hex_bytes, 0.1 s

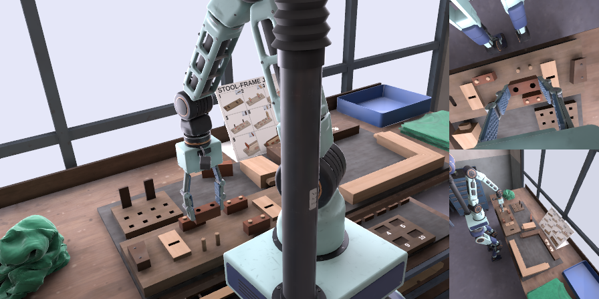R -91 581 887, 0 100 0, -88 0 -48, 69. Base. Camera 731, -3 43 90, 100 7 0

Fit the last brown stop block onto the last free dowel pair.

85B814854800800800928800800800
